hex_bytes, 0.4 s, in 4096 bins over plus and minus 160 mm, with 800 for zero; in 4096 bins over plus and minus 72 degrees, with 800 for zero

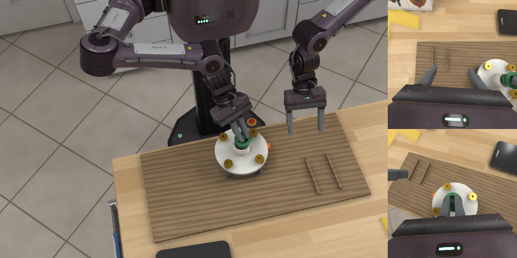R 47 1194 707, 33 82 -47, -82 0 -57, 10. L 230 1181 716, 5 84 -54, -100 0 -9, 76. Base. Camera 1366, -7 85 52, 100 8 0

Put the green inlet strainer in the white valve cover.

78582C85E800800800FED8008008008008008004E2800800800
